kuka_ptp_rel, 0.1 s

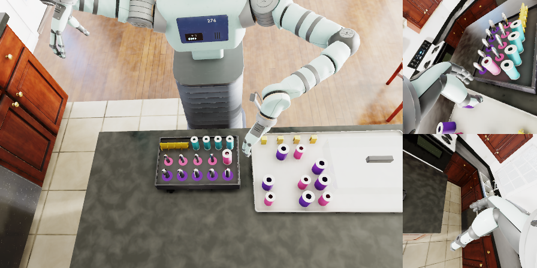R joints 150 100 -93 114 -142 149 -170, 327 -357 466, 0 0 -100, 83 -56 0, 81, tips 13 -10 103, 18 89 104, 3 90 105. L joints 80 68 -72 108 93 -59 43, 517 158 142, 1 0 -100, -80 59 -1, 41, tips 12 -13 104, 18 -66 105, 3 -66 105. Torso joints 304. Base. Camera 952 82 1046, -47 -9 -88, -2 100 -10

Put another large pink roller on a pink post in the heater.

R: PTP_REL {A1 -0.14, A2 0.06, A3 0.04, A4 0.12, A5 0.11, A6 -0.16, A7 0.18}
L: PTP_REL {A1 -1.70, A2 3.34, A3 0.69, A4 0.09, A5 2.40, A6 1.45, A7 -4.76}
L: GRIP(41.1)
